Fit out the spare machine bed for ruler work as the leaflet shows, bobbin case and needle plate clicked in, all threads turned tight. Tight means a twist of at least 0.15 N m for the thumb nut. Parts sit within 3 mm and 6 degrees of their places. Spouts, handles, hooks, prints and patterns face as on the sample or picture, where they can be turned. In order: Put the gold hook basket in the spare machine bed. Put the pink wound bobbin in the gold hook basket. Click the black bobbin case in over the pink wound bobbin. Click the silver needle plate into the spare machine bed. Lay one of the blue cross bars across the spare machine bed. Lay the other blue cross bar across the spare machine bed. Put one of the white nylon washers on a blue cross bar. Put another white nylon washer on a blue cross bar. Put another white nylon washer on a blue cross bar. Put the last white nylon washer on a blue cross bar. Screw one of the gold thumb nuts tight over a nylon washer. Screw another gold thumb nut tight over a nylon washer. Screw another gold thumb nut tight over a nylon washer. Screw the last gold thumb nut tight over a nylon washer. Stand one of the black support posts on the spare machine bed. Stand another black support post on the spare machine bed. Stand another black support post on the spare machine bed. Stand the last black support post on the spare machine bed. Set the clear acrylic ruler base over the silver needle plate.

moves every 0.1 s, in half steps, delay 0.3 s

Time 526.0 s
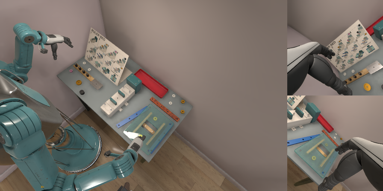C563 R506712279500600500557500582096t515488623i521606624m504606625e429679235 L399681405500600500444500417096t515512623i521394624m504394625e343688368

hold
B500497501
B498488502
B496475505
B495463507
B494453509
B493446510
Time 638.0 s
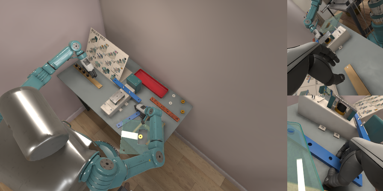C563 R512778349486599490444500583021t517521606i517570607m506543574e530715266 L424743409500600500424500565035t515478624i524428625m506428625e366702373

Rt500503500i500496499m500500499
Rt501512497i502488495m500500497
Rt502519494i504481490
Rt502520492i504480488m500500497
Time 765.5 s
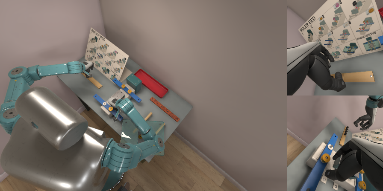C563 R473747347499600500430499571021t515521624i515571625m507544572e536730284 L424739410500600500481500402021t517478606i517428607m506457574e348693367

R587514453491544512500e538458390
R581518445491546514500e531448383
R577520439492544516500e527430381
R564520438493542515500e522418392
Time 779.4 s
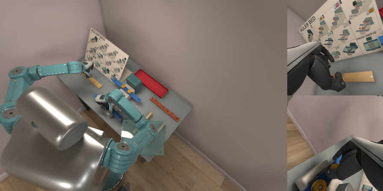C563 R450752353499600500407499536018t516523625i515571626m506543574e525727303 L424739410500600500481500402021t517478606i517428607m506457574e348693367

R504502532i500490499
R478500521i501491499
R457500502502500499500i500497500
R453500487i500500499
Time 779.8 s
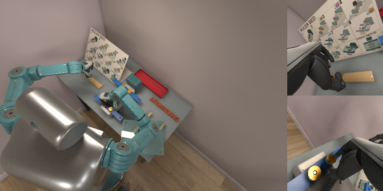C563 R457752359500600499407500536021t516523625i515576626m506543574e527725304 L424739410500600500481500402021t517478606i517428607m506457574e348693367

R463500473i500501500
R477500462i500501500
R497500462t504508499
R519500476t504511499
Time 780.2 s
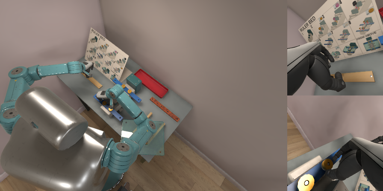C563 R450752360501600500407501536022t512518625i516569625m506543574e522726307 L425739410500600500481500402021t517478606i517428607m506457574e348693367

R540500498t502505499
R547500513t500501500
R537500527t499499500
R526502538
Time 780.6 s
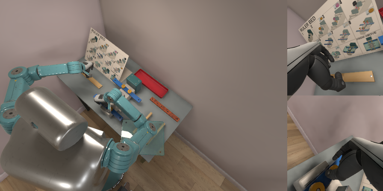C563 R450752354500600500407500536018t515523624i516570625m506543574e524727304 L424739410500600500481500402021t517478606i517428607m506457574e348693367

R503504535i500490499
R478502521t500499500i500490499
R458498504i500497499
R453498487i499500500
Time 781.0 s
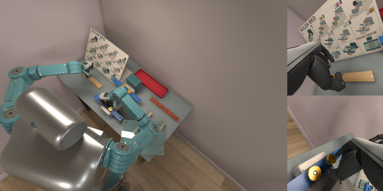C563 R457752360500600500407500536019t515524624i515574626m506543574e527725305 L424739410500600500481500402021t517478606i517428607m506457574e348693367

R464500472i500502500
R477500462
R497500465t505508500
R518502477t505511499
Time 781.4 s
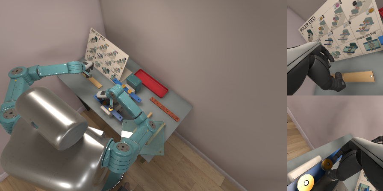C563 R450752360501600500407501536022t512518624i515569625m506543574e522726307 L425739410500600500481500402021t517478606i517428607m506457574e348693367

R539502496t502506499
R547500513t500501500
R537500527t499498500
R526502538
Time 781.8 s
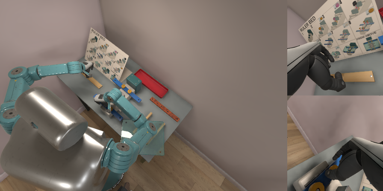C563 R450752354501600500407500536018t516523624i515570625m506543574e524727304 L424739410500600500481500402021t517478606i517428607m506457574e348693367

R504502536i499490499
R482500523i500490499
R460500502i500496500
R453500487i500500501
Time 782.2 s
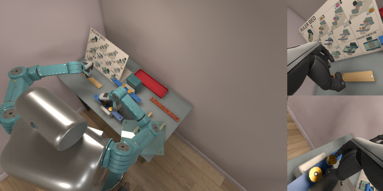C563 R457752360500600500407500536020t516523624i515574626m506543574e527724305 L424739410500600500481500402021t517478606i517428607m506457574e348693367

R463500473i500501500
R477500462t502503500i500501500
R496500461t507507500
R517500473t509510500
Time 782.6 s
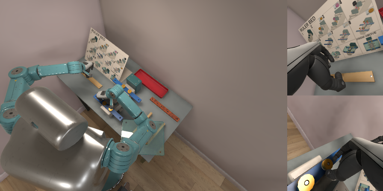C563 R450752361501600500407501536020t513520624i515569626m506543574e523725308 L424739410500600500481500402021t517478606i517428607m506457574e348693367

R538500494t505508500
R547500513t501502500
R538500529t499499500
R527502540t498498500
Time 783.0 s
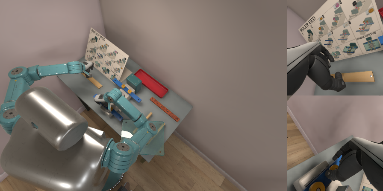C563 R451752354500600500407500536018t516524624i515570626m506543574e526726303 L424739410500600500481500402021t517478606i517428607m506457574e348693367

R506502538i499490499
R482502526i499489498
R459500505i500496499
R453498487i500500499e469514508
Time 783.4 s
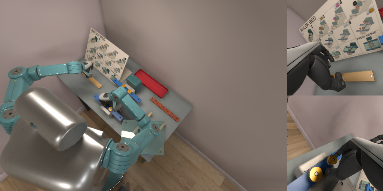C563 R457752360500600500406500535020t516524624i515575626m506543574e527724305 L424739410500600500481500402021t517478606i517428607m506457574e348693367

R464500472i500502501
R478500464
R503500478t508506500
R524500495t513508500
